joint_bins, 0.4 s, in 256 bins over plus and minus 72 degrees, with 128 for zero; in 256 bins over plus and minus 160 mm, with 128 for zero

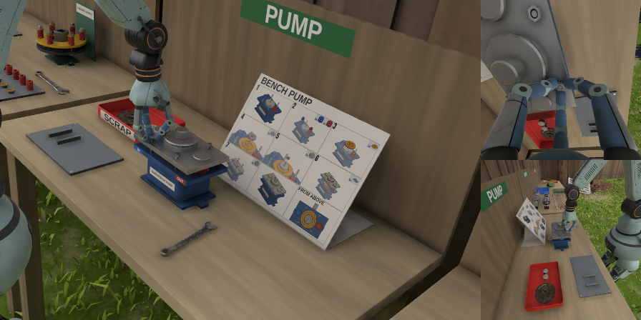R joints 2 11 122 -5 37 -132, 399 -32 142, 7 -6 -100, -68 72 -9, 14, tips 0 -15 147, 13 8 146, -13 7 146. Torso joints 288. Base. Camera -324 -1022 758, 64 60 -48, 73 -68 12

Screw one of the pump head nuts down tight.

128 128 128 127 129 132 14 128 128 128 124 126 127 131 127 128 128 128 128 128
